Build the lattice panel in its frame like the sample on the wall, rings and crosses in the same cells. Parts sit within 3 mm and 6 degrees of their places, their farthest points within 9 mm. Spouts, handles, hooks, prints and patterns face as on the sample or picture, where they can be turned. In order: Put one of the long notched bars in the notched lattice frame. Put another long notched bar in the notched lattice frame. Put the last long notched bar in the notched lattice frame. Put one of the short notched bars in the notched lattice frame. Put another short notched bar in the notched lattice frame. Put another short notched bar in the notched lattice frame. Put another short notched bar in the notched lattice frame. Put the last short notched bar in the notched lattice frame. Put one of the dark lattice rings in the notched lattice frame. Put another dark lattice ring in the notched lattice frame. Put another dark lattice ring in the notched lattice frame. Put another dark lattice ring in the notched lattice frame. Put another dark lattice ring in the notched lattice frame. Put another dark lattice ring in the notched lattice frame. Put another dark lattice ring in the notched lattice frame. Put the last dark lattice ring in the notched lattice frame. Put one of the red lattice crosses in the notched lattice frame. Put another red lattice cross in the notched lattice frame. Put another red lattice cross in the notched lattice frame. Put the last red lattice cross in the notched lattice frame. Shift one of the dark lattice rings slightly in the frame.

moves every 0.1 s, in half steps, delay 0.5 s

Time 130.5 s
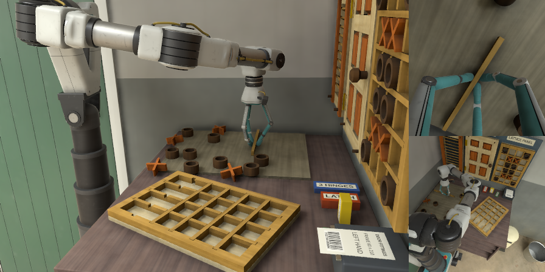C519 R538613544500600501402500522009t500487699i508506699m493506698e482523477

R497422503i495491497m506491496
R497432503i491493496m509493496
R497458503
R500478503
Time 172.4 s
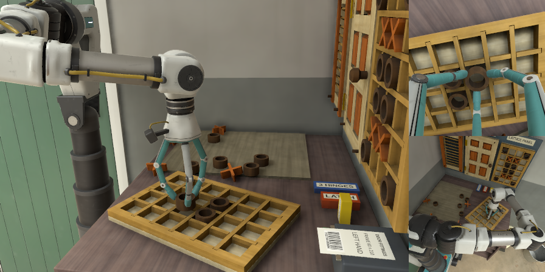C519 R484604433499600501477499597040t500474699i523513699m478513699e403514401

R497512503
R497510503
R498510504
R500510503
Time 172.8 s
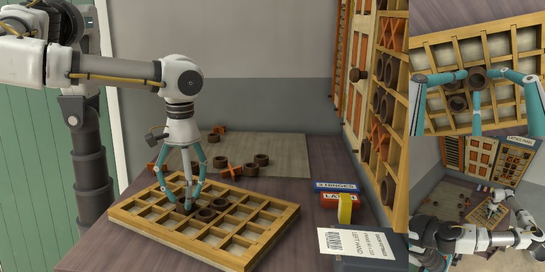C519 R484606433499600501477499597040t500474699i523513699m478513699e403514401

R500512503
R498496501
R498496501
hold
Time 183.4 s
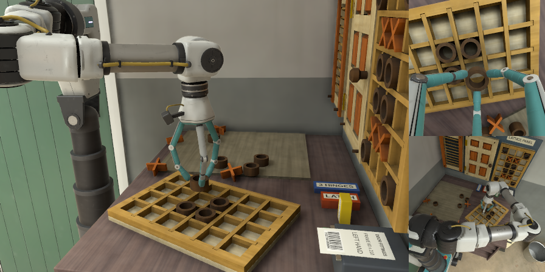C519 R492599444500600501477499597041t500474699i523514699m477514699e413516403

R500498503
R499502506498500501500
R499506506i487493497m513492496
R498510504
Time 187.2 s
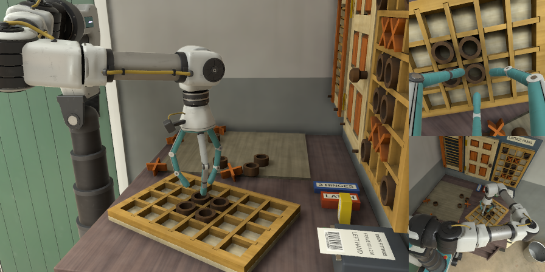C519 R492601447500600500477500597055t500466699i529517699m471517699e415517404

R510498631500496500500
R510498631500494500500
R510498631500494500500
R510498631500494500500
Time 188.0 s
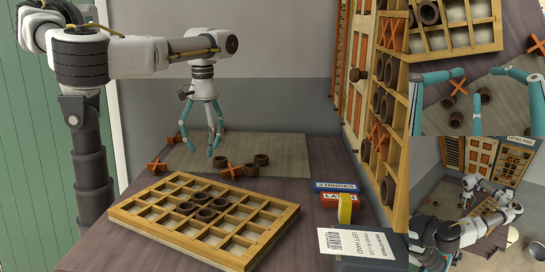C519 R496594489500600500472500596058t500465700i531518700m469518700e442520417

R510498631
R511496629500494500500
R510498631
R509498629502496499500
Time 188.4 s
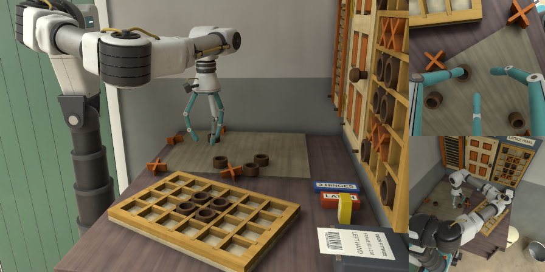C519 R499595512499600500469500595058t500465700i531518700m469518700e458524431

R508504625502496499500
R507514615
R507524595
R504530563
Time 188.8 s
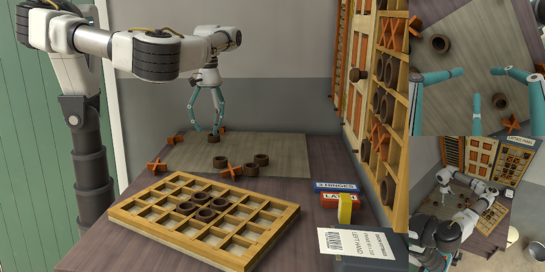C519 R501594535499600500466500594058t500465700i531518700m469518700e471525449

R501528533
R500518513
hold
hold
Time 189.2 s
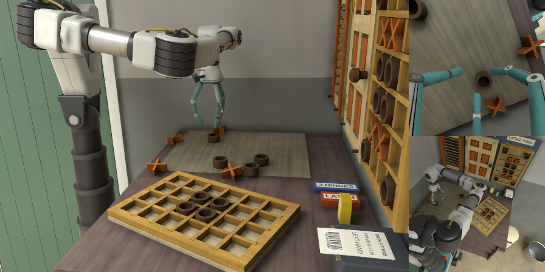C519 R503596556499600500464500593058t500465700i531518700m469518700e480526469

hold
hold
hold
hold
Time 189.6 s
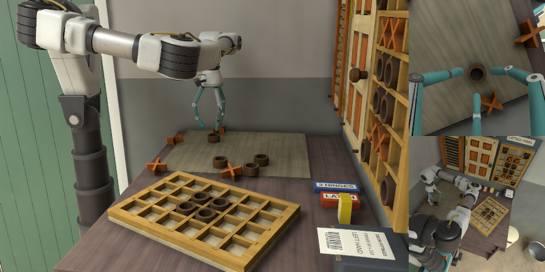C519 R503601562499600500464500593058t500465700i531518700m469518700e481529476

R497500500
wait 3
R498498504
hold
R498502504499498498500
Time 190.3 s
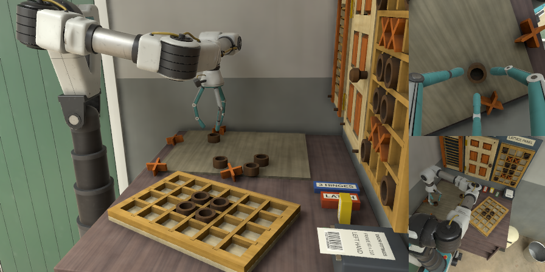C519 R503601562500600501464499593058t500465700i531518700m469518700e481529476

R498514504
R498526504
R497534503
R498534501
R498530501
R500520503
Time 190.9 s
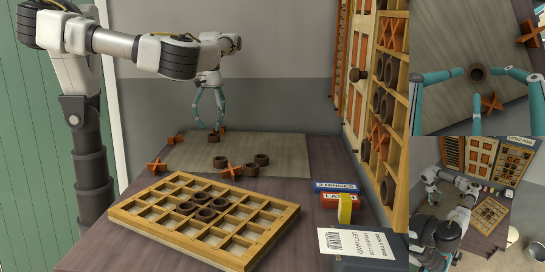C519 R503601562500600500464500593058t500465700i531518700m469518700e481529476

R498510501
hold
R498500501
Rt500506500i495497500m505497500
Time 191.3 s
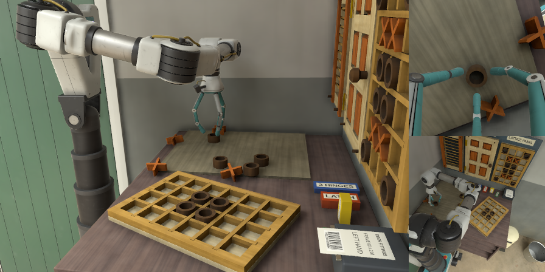C519 R503606562500600500463500593058t500465700i531518700m469518700e480532476

Rt500511500i490494500m510495500
Rt500504499i495497499m505497499
Rt500501500i499499500m501499500
Rt500504499i496498499m503498499
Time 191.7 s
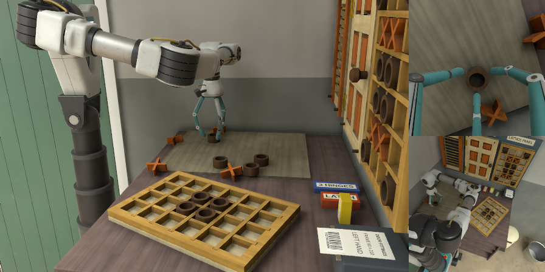C519 R503609562500600500463500593058t500465700i531518700m469518700e480533477

Rt500509499i490495498m509495498
Rt500512497i485492496m515492496
Rt500512497i486491496m515491496
R497490503t500511497
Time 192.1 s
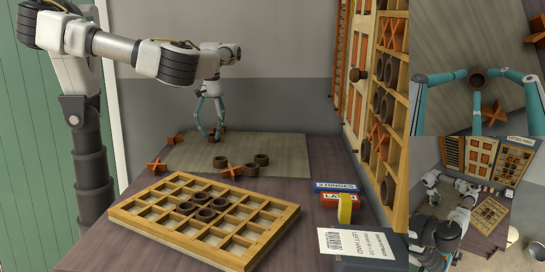C519 R504609562500600500463500593044t500472699i525514700m476514699e480533476

R497474503
R499450498i486491496
R500422490
R501410466
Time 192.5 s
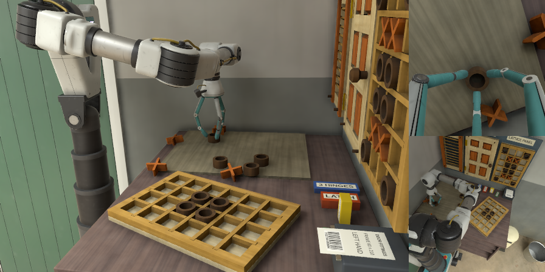C519 R504609562500600500463500593040t500475699i523514699m477514699e480533476

R500414433
R502436401
R502462378
R503482369498498501500
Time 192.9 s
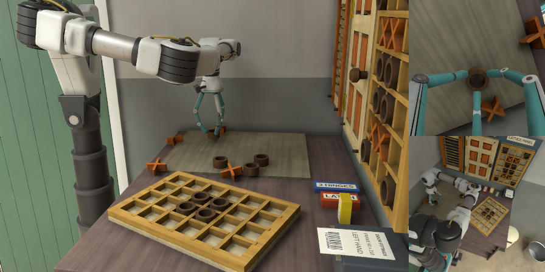C519 R503604562500600500463500593040t500475699i523514699m477513699e480531476

R503494367
R505498368
R503500369
R503498369
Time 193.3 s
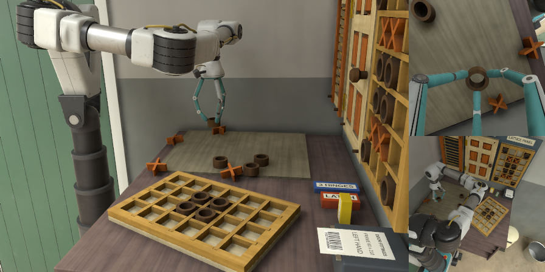C519 R504590549501600500463500593040t500475699i523514699m477513699e479524466

R503498369
R503498369e422486412
R503498369500498500500e419484419
R505496368e420482426
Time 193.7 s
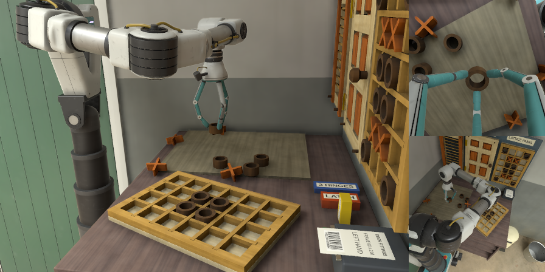C519 R505589525500600500463500593040t500475699i523514699m477513699e470522446

R503498367
R503498367m515492495
R503498367
R503496369497498500500
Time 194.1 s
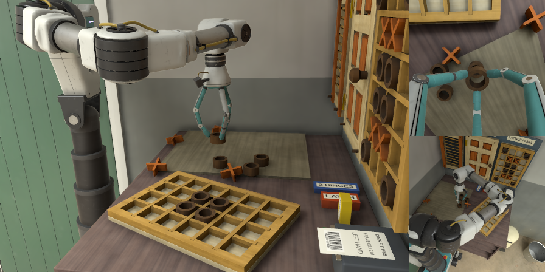C519 R506590501500600500462500593040t500475699i523514699m477513699e457521429

R505496368
R503496369
R505498368
R505498368
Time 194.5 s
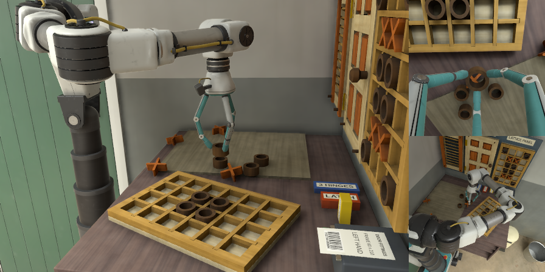C519 R506590476500600501462499592040t500475699i523514699m477514699e443518417

R505498368500498500500
R503496369
R502496368e473488488
R503500369
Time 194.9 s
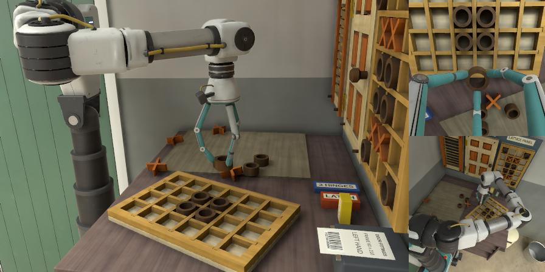C519 R507589452500600500461500592040t500475699i523514699m477514699e431516410

R503506369
R504518377
R502538393
R500550420
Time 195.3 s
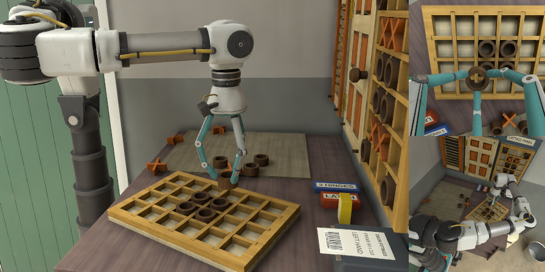C519 R508589428500600501460499592040t500475699i523514699m477514699e423515406

R499554454
R501540482
R499522498i485492495m514491496
hold
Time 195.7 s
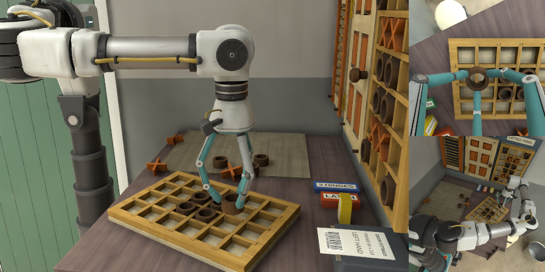C519 R509592405500600501460499592040t500475699i523514699m477514699e420514405

R497498503
hold
hold
R498500504
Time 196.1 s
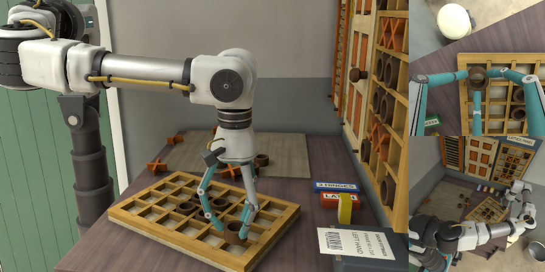C519 R509601396500600501460499592040t500475699i523514699m477514699e421517406

R497502503
R497506500
R497508500
R498510501
R498510504
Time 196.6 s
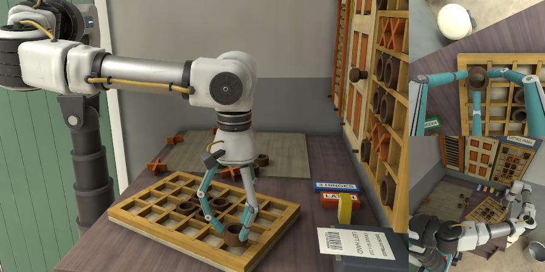C519 R509602396500600500460500592040t500475699i523514699m477513699e421517406

R498510504i486491496m515493496
R497510503
R497510503
R497510503
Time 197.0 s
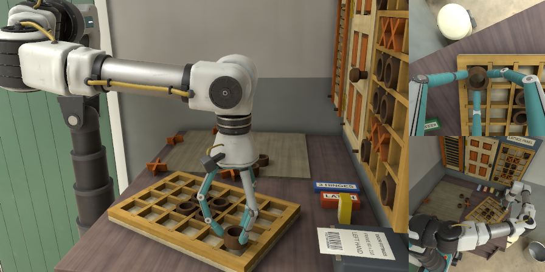C519 R509603395500600500460500592040t500475699i523514699m477513699e421518406

R498510504
R500510503
R500510503
R497510503
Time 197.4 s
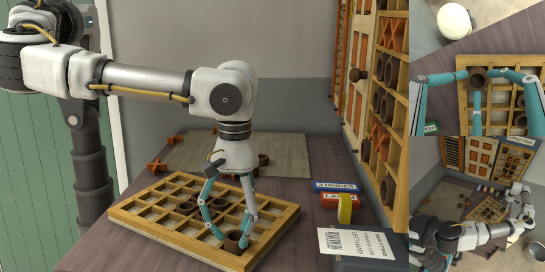C519 R509605396500600500460500592040t500475699i523514699m477514699e421519406

R497510503
R497496503
hold
hold
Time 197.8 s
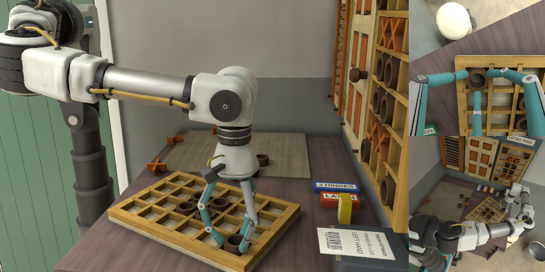C519 R509608396500600500460500592040t500475699i523514699m477514699e421520406

hold
hold
hold
Rt500507498i489494497m511494497
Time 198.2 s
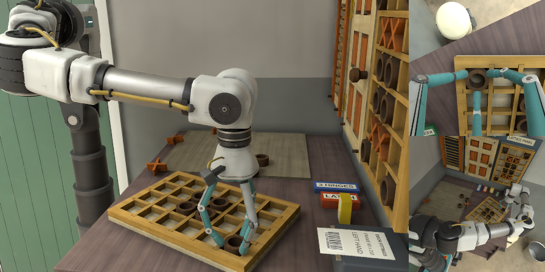C519 R509609396500600500460500592040t500475699i523514699m477514699e422520406

Rt500502499i496498499m504498499
Rt500499500i501500500m499500500
Rt500499500i501501500m499501500
Rt500499500i502501500m499501500
Rt500498500i502501500m498501500
Rt500497500i503502500m497502500
hold
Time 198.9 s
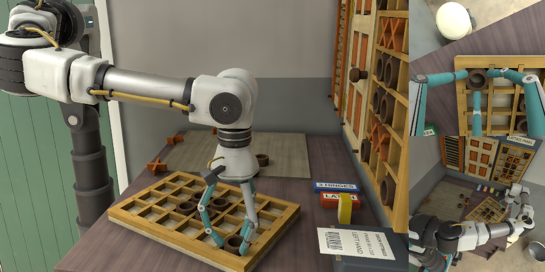C519 R509609396500600500460500592041t500474699i523514699m477514699e421520406

Ri501501500
hold
R497494503
R497482503
R498464507t500497500i502501500m498501500
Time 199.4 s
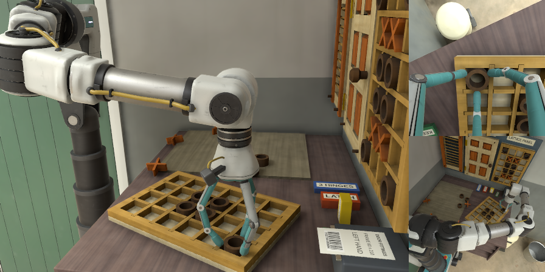C519 R509609396500600500460500592047t500471699i526516699m474515699e421520406

R498440522t500495500i503501500m497501500
R498428545500502500500
R496434578
R495452606501504502500
R495474625501506502500
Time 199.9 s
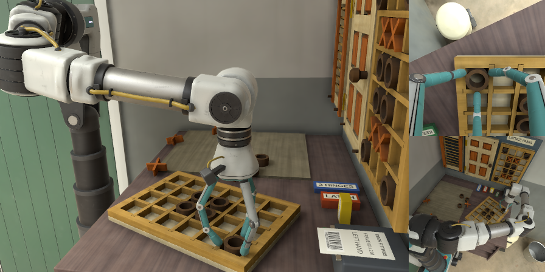C519 R509608396500600500460500592050t500470699i527516699m473517699e421520406

R495488632501508502500
R494496633500508500500
R494498633500508500500
R494498633500508500500
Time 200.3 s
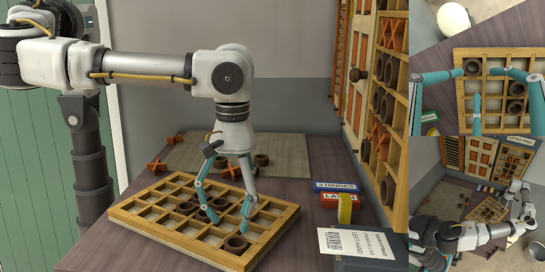C519 R509597402500600500461500592057t500465699i530517699m470517699e420516405

R495496632503508500500e539508517
R495496632503508500500e543504519
R494496630501508502500
R493498632500508500500
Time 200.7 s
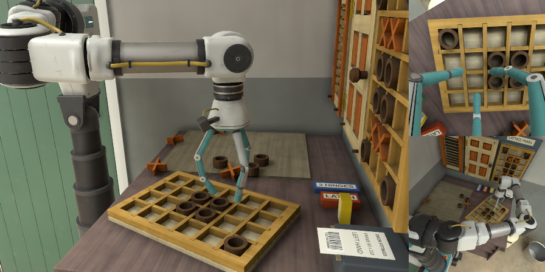C519 R509594424500600500465500594057t500465699i530517699m470517699e421517406

R494498633500508500500
R494498633500508500500
R494498630500508500500
R494498630502508499500
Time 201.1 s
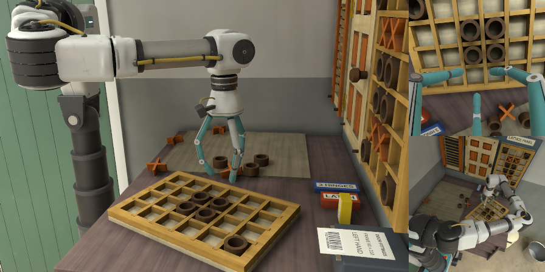C519 R508594448500600500469500595057t500465699i530517699m470517699e428518409

R494500630502508499500
R495508622
R494520607500504500500e555516553
R496528578
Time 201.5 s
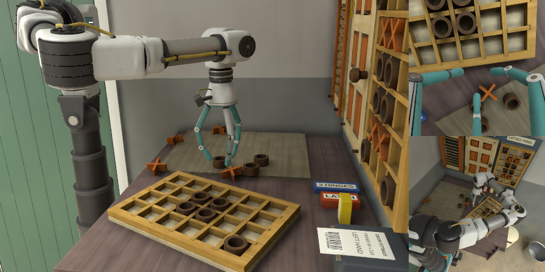C519 R507594468500600500474500597057t500465699i530517699m470517699e439520415

R495530548
R496522521
hold
hold
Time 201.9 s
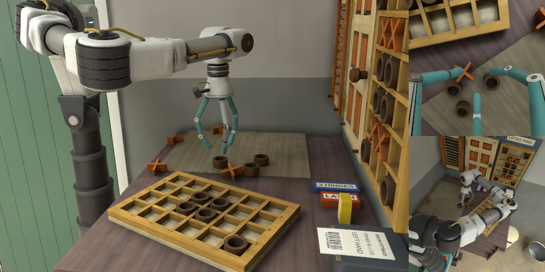C519 R507595494500600500479500598057t500465699i530517699m470517699e452523425

hold
R500510503500502500500
R501522502
R501532502
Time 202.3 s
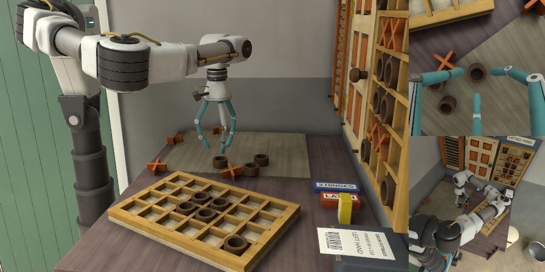C519 R506600504500600500480500598057t500465699i530517699m470517699e457526430

R500534500
R497532503
R497526503500500500500
hold
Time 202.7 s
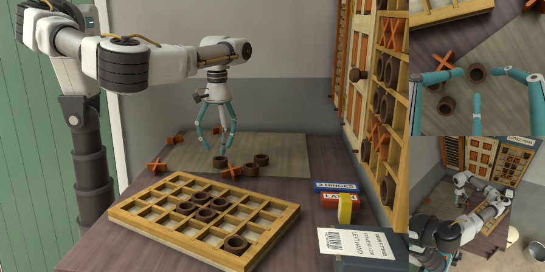C519 R507602504500600500480500598057t500465699i530517699m470517699e457526430

R498506501
hold
Rt500502500i498499500m502499500
Rt500507500i493496500m507496500
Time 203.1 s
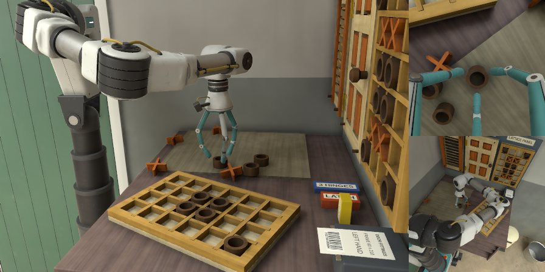C519 R507608504500600500481500598057t500465699i530517699m470517699e457529431

Rt500502500i499499500m501499500
Rt500504500i494496499m506496499
Rt500501500i498499500m502499500
Rt500504500i496498500m504498500
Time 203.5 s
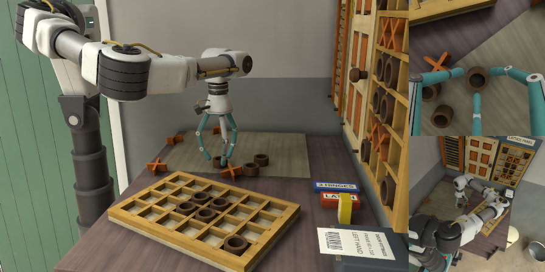C519 R507609504500600500481500598057t500465699i530517699m470517699e456530431

Rt500504501i497498501m503498501
hold
Rt500502499i496498499m504498499
Rt500506498i491495497m509495497
